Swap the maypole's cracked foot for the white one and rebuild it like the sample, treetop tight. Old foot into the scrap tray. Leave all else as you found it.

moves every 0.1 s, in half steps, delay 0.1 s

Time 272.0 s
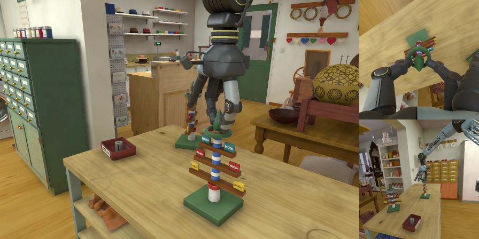C518 R525544390500600499462501593033t500471676i530624657m500527678r470624657e439415340

R498500502500422500500
R498500500500448500500
R500500498500476500500
hold
hold
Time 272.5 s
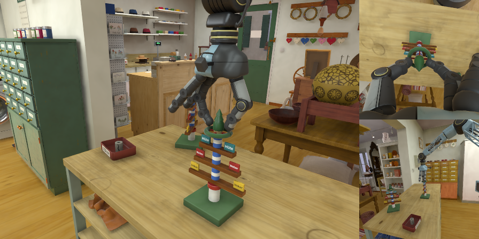C518 R525544390501600499424501564033t500471676i530624657m500527678r470624657e441418334

Rt500501500m500499500
Rt500505500m500496500
R498500500t500508500m500492500
Rt500503500m500494500
Rt500506498i500498502m500491497r500499501
Rt500514494i500494505m500479491r500496504
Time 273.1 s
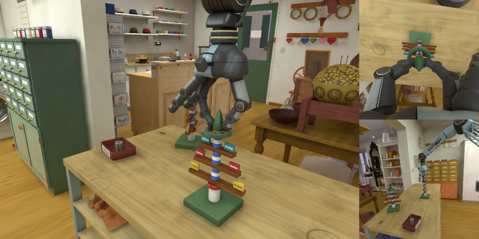C518 R525544390501600500424501565024t500475676i530624657m500522678r470624657e441418334

Rt500523490i500493506m500467484r500492507
Ri500492506m500467484r500491507
Rt500523491i500492506m500466484r500492506
Ri500492506r500492506
R500498500500506500500i500492505r500492505
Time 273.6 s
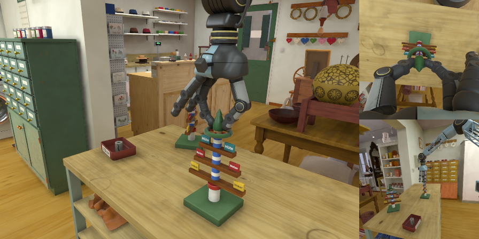C518 R525544390500600500424501565020t500478675i530614666m500521677r470614666e441418334

R500498500500528500500i500492505r500492505e499498504
R500498500500554500500i500492505
R498498500500580500500i500492505r500494503
R498498502500594500500i500493504r500494503
R498498502500600500500i500496502r500494503
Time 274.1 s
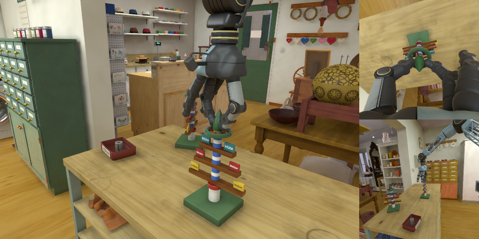C518 R525544390500600500458500591020t500478675i530602673m500521677r470603672e440416338

R500498502500600500500r500494503
R500498502500600500500i500498501r500495502
R500498502500602500500e489488537
R500498502500602500500
R500498502500600500500
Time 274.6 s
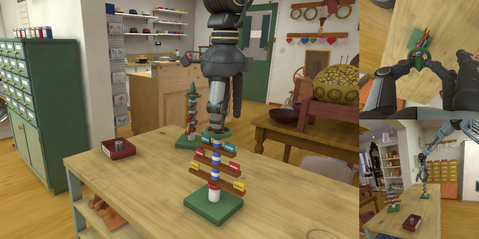C518 R525544390500600500544500590020t500478675i530598675m500521677r470596676e437412348

R500498502498600500500
R500498502498600500500
R500498502500602500500i500499500r500499501e491494535
R500498500500602500500
R500498500500600500500
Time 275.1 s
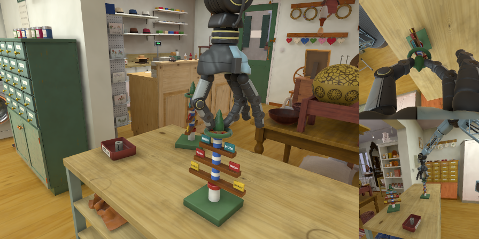C518 R525544390499600500597500522020t500478675i530597676m500521677r470595676e434410358

R500498502500600500500i500498501r500499500
R500498502500600500500
R500498502498600500500
R500498502498600500500e491498537
R500498502498602500500
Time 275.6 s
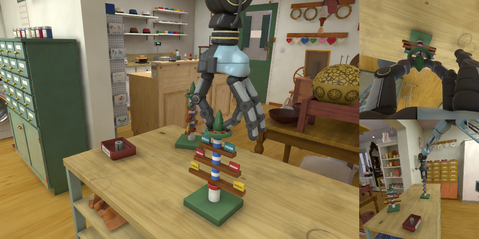C518 R525544390500600500579500439020t500478675i530595677m500521677r470594676e432410368

R500498500500602500500
R500498500500600500500
R500498500500600500500
R500498500500602500500
R500498502498602500500e490506539
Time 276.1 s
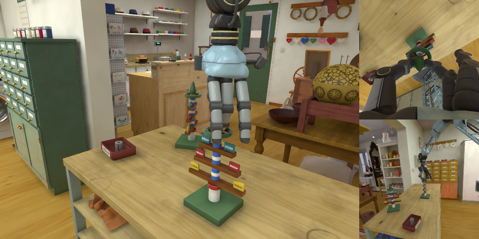C518 R525544390500600501502501400020t500478675i530595677m500521677r470594676e430410378

R500498502498600500500
R500498500500588500500
R498498500500572500500
R498498500500544500500
R498498500500520500500
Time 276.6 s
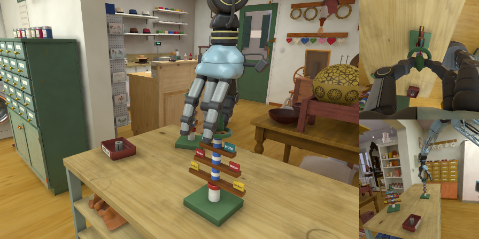C518 R525544390501600500433501426020t500478675i530595677m500521677r470594676e428411387

hold
R500500500500498500500
R500500500500498500500
hold
hold
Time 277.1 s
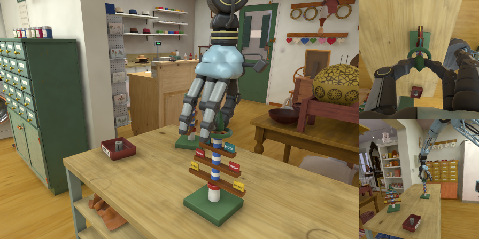C518 R525544390501600500431501428020t500478675i530595677m500521677r470594676e427412388

hold
Rt500517493m500473488
Rt500506498m500490497
Rt500499500m500500501
Rm500501500
Rt500499500
Rm500500499
Rt500497500m500502500
Rt500492500i500510495m500507500r500510495
Rt500491500i500517491m500508500r500517491
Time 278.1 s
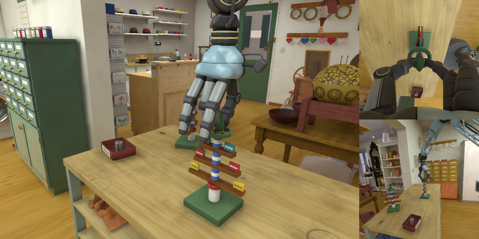C518 R525544390501600500431501428026t500475675i530595677m500524678r470594676e427412388

Rt500494500i500517490m500505500r500517491
Ri500515490r500516489
Ri500511491r500514489
R498496500i500511491r500511491
R498482500
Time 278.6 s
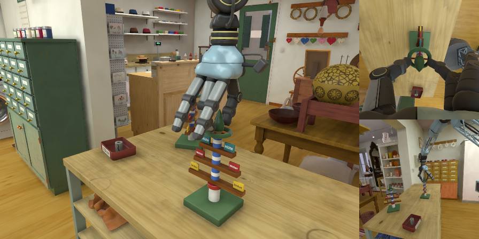C518 R525544390501600500431501428040t500468676i530617664m500531678r470617663e427412388

R500462500i500505496r500504497
R500428500
R500404500
R500398500
R498410500
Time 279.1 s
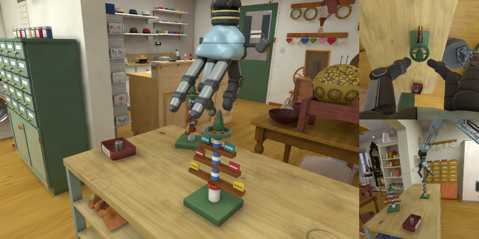C518 R525532390501600501431501428040t500467676i530625657m500531678r470625657e422407387

R500436500
R500460500
R500482500
hold
hold
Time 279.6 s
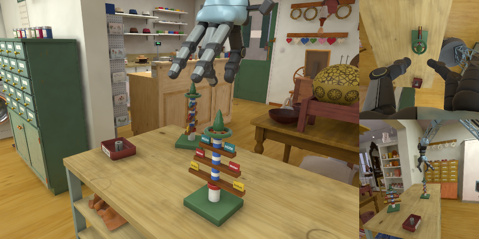C518 R525517390501600500431501428040t500467676i530625657m500531678r470625657e417403385

hold
hold
hold
hold
hold
